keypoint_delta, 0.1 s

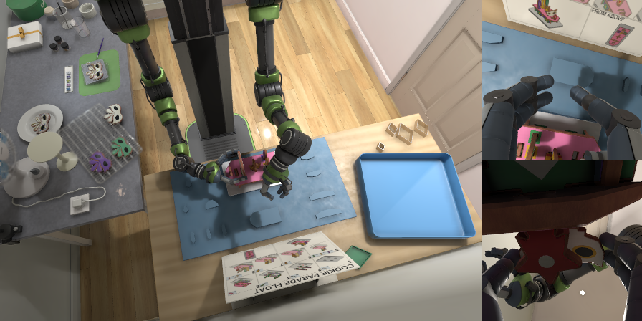R -15 1038 421, 97 -9 24, -24 0 97, 95, tips 0 -58 146, 12 52 147, -12 56 147. L 116 970 277, 9 92 -38, -93 -6 -37, 19, tips 0 19 145, 12 -18 146, -12 -18 147. Base. Camera 1172, -1 92 39, 100 1 0

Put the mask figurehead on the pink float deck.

R498480495495495516502509487t500504500i500500499m500494501 L463495547501501502502499499t500500500i500501500m500500500 B500500500
